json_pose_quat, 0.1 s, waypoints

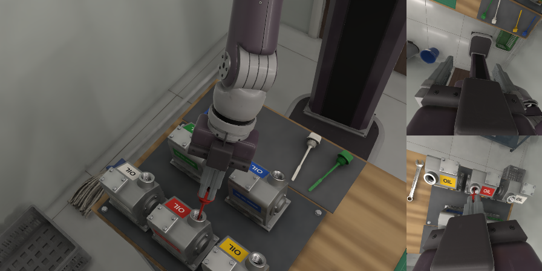R 685 -52 173, 48 -8 -88, 26 -94 22, 4. L 317 151 435, 0 0 -100, 0 -100 0, 94. Camera 901 136 771, -42 -35 -84, -52 85 -10
{"right": {"position": [0.685, -0.052, 0.173], "rotation": [0.079, 0.956, 0.154, 0.237], "gripper": 0.004}, "left": {"position": [0.317, 0.151, 0.435], "rotation": [0.000, 1.000, 0.000, 0.000], "gripper": 0.094}}

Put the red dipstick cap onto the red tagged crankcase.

{"right": {"position": [0.696, -0.054, 0.154], "rotation": [0.079, 0.955, 0.154, 0.241], "gripper": 0.000}}
